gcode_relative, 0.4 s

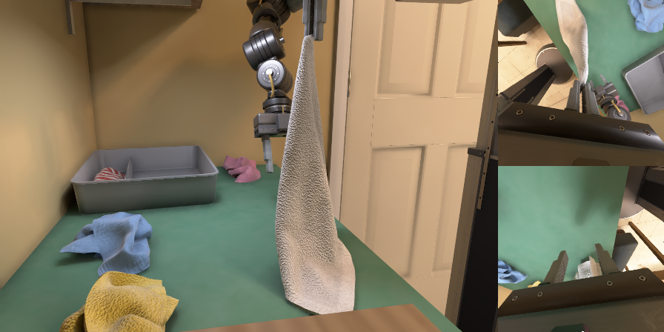R 411 -99 105, -2 35 -94, -100 -8 -1, 51. L 397 35 376, 0 0 -100, 72 -69 0, 6. Base. Camera 617 674 301, -16 -96 -24, -99 16 0

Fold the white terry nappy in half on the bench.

T1 G91 G1 X-2.9 Y14.2 Z-0.8 A2.9 B0.3 C-2.4 S51.4
T2 G91 G1 X0.0 Y0.0 Z0.0 A0.0 B0.0 C0.0 S4.6
